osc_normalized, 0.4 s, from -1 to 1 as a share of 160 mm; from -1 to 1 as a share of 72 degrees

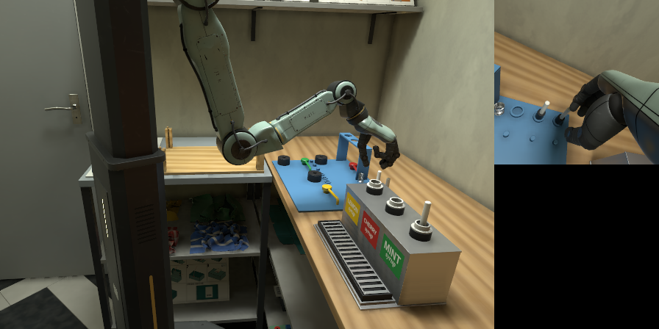R 607 -186 148, 10 2 -99, 72 -69 6, 32, tips 19 31 149, 31 82 150, 8 82 150, -13 48 80. Base. Camera -309 -800 533, 53 77 -37, 83 -56 3

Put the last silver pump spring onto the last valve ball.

[0.374, 0.433, -0.198, 0.010, -0.007, 0.008, 0.44, 0.000, 0.000, 0.000, 0.000, 0.000, 0.000, 0.000, 0.000, 0.000, 0.000, 0.000, 0.000, 0.000, 0.000, 0.000]
